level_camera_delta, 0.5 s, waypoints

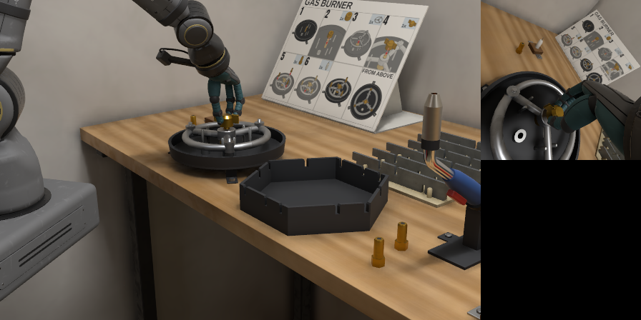R -36 317 1174, 0 100 -1, 56 1 83, 19, tips 13 22 104, 17 54 105, 3 54 105. Base. Camera 1255, -1 33 94, 100 2 0

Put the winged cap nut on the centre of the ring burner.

R502500500501561500486t500505499i500497500m500498500 B500500500
